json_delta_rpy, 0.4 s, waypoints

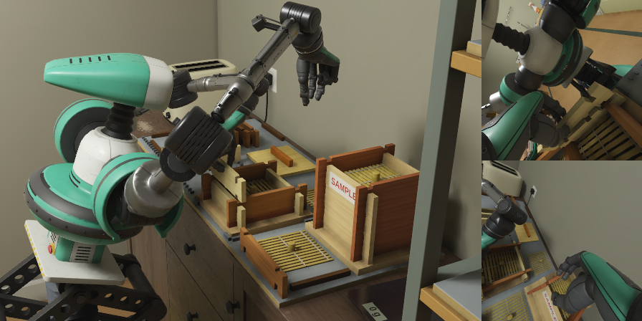R 497 -248 379, -1 0 -100, 82 57 0, 31, tips 15 24 124, 24 70 125, 6 69 125, -10 40 66, -21 39 59. L 371 -60 159, 0 -33 -94, 100 -4 1, 7, tips 15 -35 124, 23 -58 126, 6 -58 125, -10 -40 66, -22 -39 59. Base. Camera -234 -1419 842, 39 82 -41, 90 -43 0

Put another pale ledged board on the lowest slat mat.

{"right": {"position": {"x": -0.2, "y": 0.2, "z": 0.2}, "thumb": {"thumb_x": 0.1, "thumb_y": -0.1, "thumb_z": 0.0}, "index": {"index_x": 0.0, "index_y": 0.1, "index_z": 0.0}, "middle": {"middle_x": 0.0, "middle_y": 0.2, "middle_z": 0.1}, "ring": {"ring_x": -0.1, "ring_y": 0.1, "ring_z": -0.5}, "little": {"little_x": 0.4, "little_y": 0.0, "little_z": 0.0}}, "left": {"position": {"x": -0.2, "y": 0.2, "z": -16.9}, "rotation": {"roll": 0.2, "pitch": 0.5, "yaw": 0.0}, "grip": 0.00, "thumb": {"thumb_x": 1.5, "thumb_y": -12.8, "thumb_z": -4.3}, "index": {"index_x": -1.1, "index_y": 6.4, "index_z": -2.1}, "middle": {"middle_x": -0.3, "middle_y": 5.1, "middle_z": -2.9}, "ring": {"ring_x": 0.0, "ring_y": -0.1, "ring_z": 0.0}, "little": {"little_x": 0.8, "little_y": -0.6, "little_z": 0.2}}, "base": {"forward": -0.1, "left": 0.0, "turn_left": 0.0}}
